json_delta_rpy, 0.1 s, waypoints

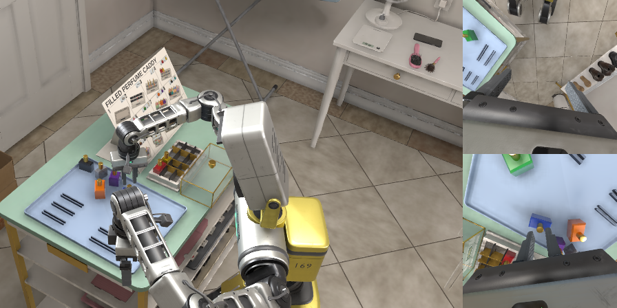R 428 -354 862, 0 0 -100, 96 27 0, 23. L 380 136 1107, 0 0 -100, 0 100 0, 110. Base. Camera 297 901 2207, -11 -72 -69, -99 4 12

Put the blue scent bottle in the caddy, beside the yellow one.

{"right": {"position": {"x": 0.1, "y": -1.5, "z": -39.0}}, "base": {"forward": 0.4, "left": -0.2, "turn_left": 0.0}}
